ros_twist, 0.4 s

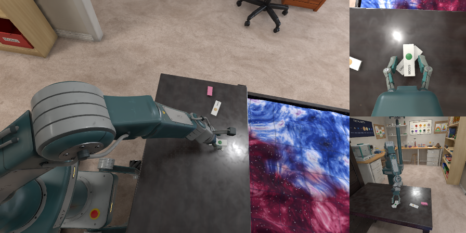R 661 245 27, 66 1 -75, 1 -100 -1, 44. Camera 447 49 696, 4 40 -92, 100 4 7

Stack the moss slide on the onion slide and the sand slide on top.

twist: {linear: {x: 0.002, y: 0.060, z: 0.075}, angular: {x: 0.05, y: 0.03, z: 0.55}}
gripper: {position: 0.044}
